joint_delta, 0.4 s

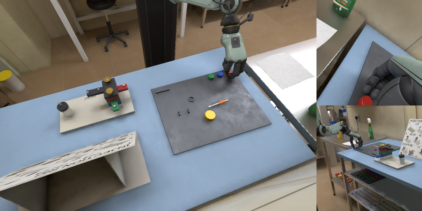R joints -66 3 88 -27 -66 50, 349 434 31, 0 0 -100, 93 38 0, 34, tips 20 29 149, 31 82 150, 8 82 150, -13 48 80. Torso joints 839. Base. Camera 936 246 600, -51 -14 -85, -20 98 -4

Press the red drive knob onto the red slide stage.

R500500500500500500485t500508500i500491500m500491500r500500499 B500500500
